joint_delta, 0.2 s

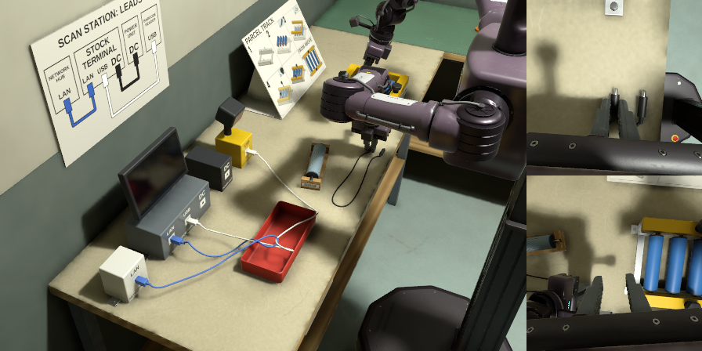R joints 132 64 -118 127 -78 8 141, 438 -250 213, 25 4 -97, 17 -98 0, 31. L joints 87 -4 -107 89 -58 -3 90, 363 -162 15, -2 -26 -97, -100 5 0, 10. Torso joints 746. Base. Camera 67 1228 1015, 34 -70 -63, -90 -44 0

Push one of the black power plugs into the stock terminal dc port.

R500500500500500500501500 L511508516516489501513490 B500500500
